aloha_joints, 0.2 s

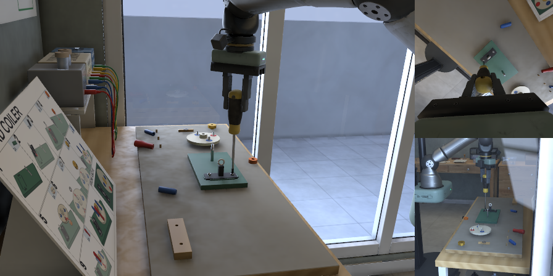R joints -17 57 -87 100 57 82 49, 454 -290 208, 0 0 -100, 78 -63 0, 31. Torso joints 463. Base. Camera 702 558 429, -20 -92 -32, -98 20 3
[-0.294, 0.990, -1.515, 1.737, 1.003, 1.437, 0.861, 0.28, 0.463, 0.000, 0.000, 0.000]

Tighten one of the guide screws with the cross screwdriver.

[-0.302, 0.971, -1.515, 1.735, 0.984, 1.427, 0.802, 0.20, 0.463, 0.000, 0.000, 0.000]
